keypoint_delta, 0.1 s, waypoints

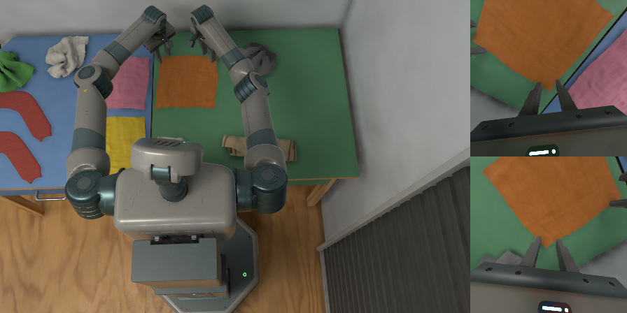R -101 1486 988, 4 100 4, -71 0 71, 40. L -292 1487 984, -3 100 4, -71 1 -71, 38. Base. Camera 2357, 1 94 34, 100 -1 0

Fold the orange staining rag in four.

R499521498502499499502500499 L500520501 B500500500
